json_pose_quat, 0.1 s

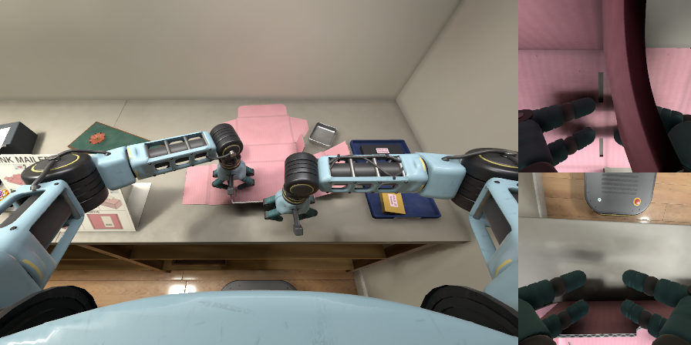R 334 -82 35, 1 1 -100, -6 100 1, 34, tips 19 -25 109, 19 25 109, -19 25 109, -19 -25 109. L 450 80 -4, 0 0 -100, -6 100 0, 18, tips 17 17 109, 19 -17 109, -19 -18 109, -19 18 109. Base. Head 0 58. Camera 117 0 605, 53 0 -85, 0 -100 0
{"right": {"position": [0.334, -0.082, 0.035], "rotation": [0.006, -0.029, 1.000, 0.003], "gripper": 0.034, "thumb": [0.019, -0.025, 0.109], "index": [0.019, 0.025, 0.109], "middle": [-0.019, 0.025, 0.109], "ring": [-0.019, -0.025, 0.109]}, "left": {"position": [0.450, 0.080, -0.004], "rotation": [0.002, -0.029, 1.000, 0.001], "gripper": 0.018, "thumb": [0.017, 0.017, 0.109], "index": [0.019, -0.017, 0.109], "middle": [-0.019, -0.018, 0.109], "ring": [-0.019, 0.018, 0.109]}, "base": [0.000, 0.000, 0.000], "head": [-0.001, 1.011]}

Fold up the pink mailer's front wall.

{"right": {"position": [0.359, -0.080, 0.038], "rotation": [0.002, -0.028, 1.000, 0.001]}, "left": {"position": [0.451, 0.080, -0.014], "rotation": [0.004, -0.029, 1.000, 0.000], "gripper": 0.020, "thumb": [0.018, 0.018, 0.112], "index": [0.019, -0.018, 0.110], "middle": [-0.019, -0.018, 0.110], "ring": [-0.019, 0.018, 0.108]}}
